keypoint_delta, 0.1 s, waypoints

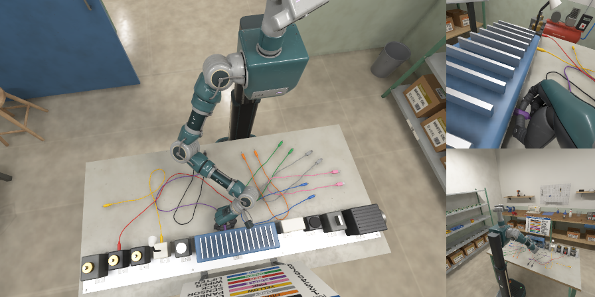R 18 1105 73, 6 92 -40, -99 0 -16, 0, tips 17 36 106, 18 57 108, 7 45 63, -10 43 56, -22 42 51. Base. Camera 1142, 1 92 39, 100 -1 0

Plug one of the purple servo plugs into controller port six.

R500500501506500501497500500t499499500i500501500m500500500r500500500l501499501 B500500500
